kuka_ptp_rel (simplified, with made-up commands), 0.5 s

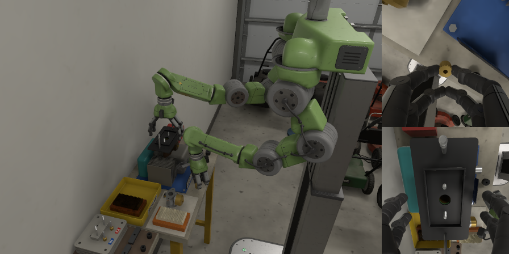R joints -24 15 65 32 123 145 -33, 550 9 1080, 0 0 -100, -100 1 0, 115, tips 18 -66 147, 18 65 147, -18 66 147, -18 -66 147. L joints -16 -38 75 56 144 123 -82, 371 83 900, -13 -8 -99, 55 -84 0, 12, tips 19 14 146, 18 -15 146, -18 -5 143, -18 6 143. Torso joints 827. Base. Camera 156 1040 1771, 23 -83 -51, -96 -27 0

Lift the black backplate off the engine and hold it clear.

R: PTP_REL {A1 0.03, A2 0.08, A3 -0.09, A4 -0.02, A5 0.05, A6 -0.04, A7 0.01}
R: GRIP(115.6)
L: PTP_REL {A1 0.03, A2 2.51, A3 -5.20, A4 1.23, A5 1.08, A6 -1.87, A7 0.68}
L: GRIP(0.0)
